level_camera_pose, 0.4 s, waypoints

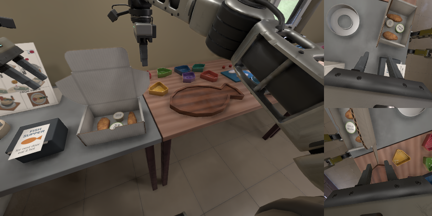R -69 169 457, -4 100 -1, -26 0 97, 36. L -409 196 351, 39 91 14, 33 0 -95, 51. Base. Camera 411, 0 67 74, 100 0 0
R483542364496600499474500597036 L398549338539591514533500405051 B500500500

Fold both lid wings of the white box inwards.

L396551341539592511526500403051
